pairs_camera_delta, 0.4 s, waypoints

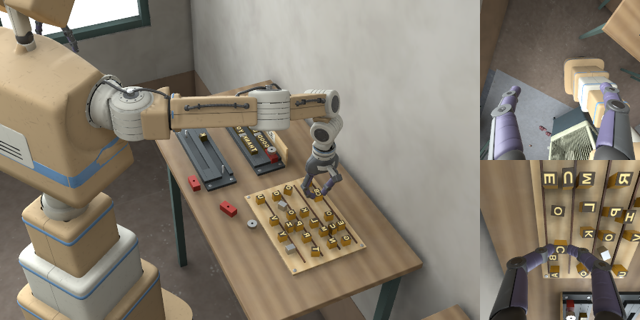R 217 92 1654, 0 73 68, -93 25 -27, 16, tips 0 -16 145, 0 17 146. L -555 -361 1811, 0 74 68, 85 35 -38, 126, tips 0 75 146, 0 -74 147. Base. Camera 1239, 0 -73 -68

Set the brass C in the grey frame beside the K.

R: position x=-126 y=-78 z=+65 rotation rx=-0.2 ry=-0.8 rz=-0.6 grip=-14 thumb thumb_x=+0 thumb_y=+12 thumb_z=-5 index index_x=+0 index_y=-19 index_z=-7 | L: position x=+0 y=+0 z=+0 rotation rx=-0.1 ry=+0.0 rz=+0.0 | base forward=+0 left=+0 turn_left=+0.0
